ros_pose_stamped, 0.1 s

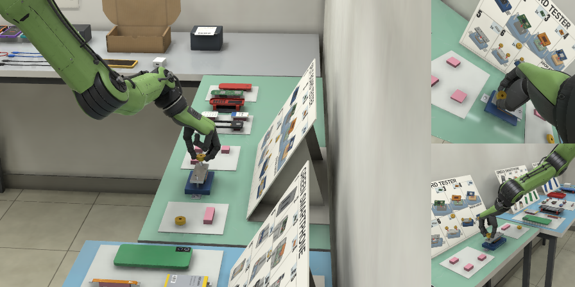R 371 -511 68, 0 1 -100, 7 -100 -1, 18, tips 15 29 125, 24 62 125, 6 63 124, -10 43 56. Base. Camera -1255 -899 869, 89 19 -42, 20 -98 -2
pose: {position: {x: 0.3711, y: -0.5108, z: 0.0679}, orientation: {x: -0.999, y: -0.034, z: 0.001, w: 0.007}}
gripper: {position: 0.0184}
thumb: {thumb_x: 0.0147, thumb_y: 0.0292, thumb_z: 0.1245}
index: {index_x: 0.0240, index_y: 0.0622, index_z: 0.1254}
middle: {middle_x: 0.0057, middle_y: 0.0631, middle_z: 0.1244}
ring: {ring_x: -0.0099, ring_y: 0.0427, ring_z: 0.0555}
base: {forward: 0.0000, left: 0.0000, turn_left: 0.000}

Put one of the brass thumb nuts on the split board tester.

pose: {position: {x: 0.3718, y: -0.5119, z: 0.0667}, orientation: {x: -0.999, y: -0.034, z: 0.000, w: 0.007}}
gripper: {position: 0.0036}
thumb: {thumb_x: 0.0159, thumb_y: 0.0391, thumb_z: 0.1222}
index: {index_x: 0.0228, index_y: 0.0558, index_z: 0.1234}
middle: {middle_x: 0.0057, middle_y: 0.0607, middle_z: 0.1234}
ring: {ring_x: -0.0099, ring_y: 0.0419, ring_z: 0.0562}
